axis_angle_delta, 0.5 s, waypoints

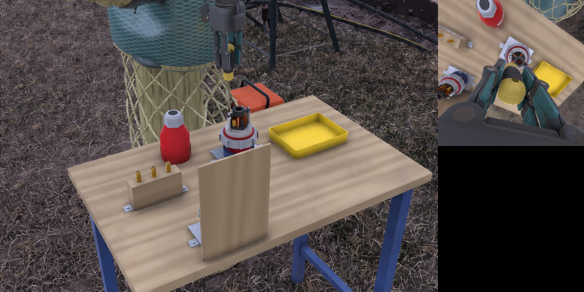R 612 -199 323, 0 1 -100, -14 99 1, 31. Base. Camera 1723 -943 913, -71 45 -54, 55 84 -2

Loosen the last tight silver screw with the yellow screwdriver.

position: 0.0 -0.1 0.3; rotation: 0.00 0.01 -1.00 56.7; gripper: 2.2
base: 0.0 0.0 0.0
